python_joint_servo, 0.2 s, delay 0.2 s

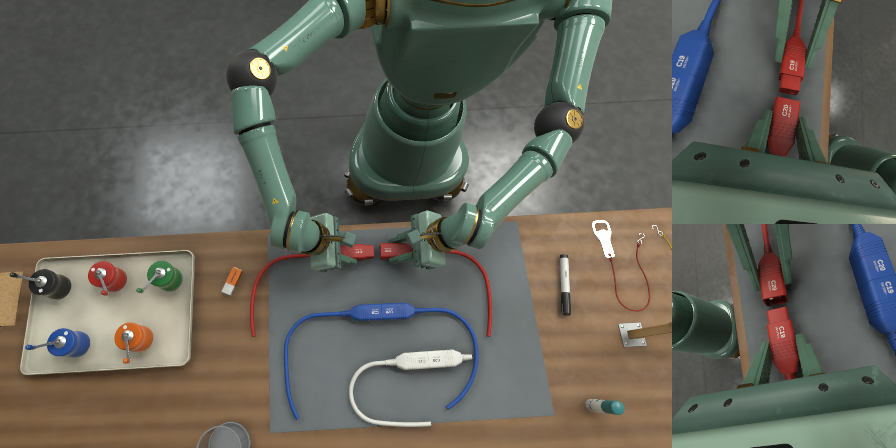R joints -59 133 46 74 -49 70 -110, 593 -285 22, 1 56 -83, 100 -1 1, 33. L joints 91 -12 -76 41 -105 75 -69, 595 -183 21, -3 -61 -79, -100 5 -1, 33. Torso joints 226. Camera 865 -329 1020, -32 2 -95, 6 100 0
right.servo_j([-1.021, 2.329, 0.805, 1.284, -0.862, 1.227, -1.916])
right.gripper.move(0.033)
left.servo_j([1.581, -0.207, -1.332, 0.710, -1.826, 1.312, -1.210])
left.gripper.move(0.033)
torso.move(0.226)

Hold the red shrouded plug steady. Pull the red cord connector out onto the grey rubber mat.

right.servo_j([-1.029, 2.323, 0.803, 1.192, -0.868, 1.309, -1.990])
right.gripper.move(0.023)
left.servo_j([1.576, -0.195, -1.334, 0.740, -1.837, 1.298, -1.168])
left.gripper.move(0.001)
